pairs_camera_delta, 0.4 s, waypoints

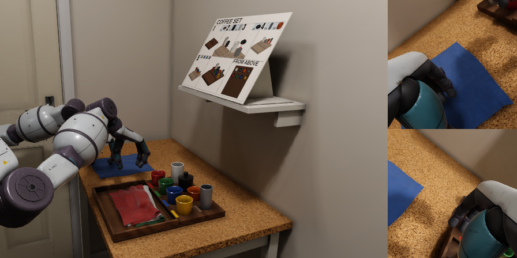R -253 136 1284, -5 97 25, 84 -9 54, 56, tips 22 20 153, 30 96 155, 6 96 154. L -412 140 1449, -8 97 23, -92 1 -39, 57, tips 21 -20 153, 30 -96 155, 6 -97 155. Base. Camera 570, 4 -97 -26

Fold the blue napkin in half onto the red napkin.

R: position x=-26 y=-1 z=+84 rotation rx=+0.4 ry=-1.2 rz=-0.5 grip=+1 thumb thumb_x=+0 thumb_y=+0 thumb_z=+0 index index_x=+0 index_y=+0 index_z=+0 middle middle_x=+0 middle_y=+0 middle_z=+0 | L: position x=+18 y=-25 z=+85 rotation rx=+1.3 ry=-1.8 rz=-2.8 grip=-1 thumb thumb_x=+0 thumb_y=+0 thumb_z=+0 index index_x=+0 index_y=+0 index_z=+0 middle middle_x=+0 middle_y=+0 middle_z=+0 | base forward=+0 left=+0 turn_left=+0.0
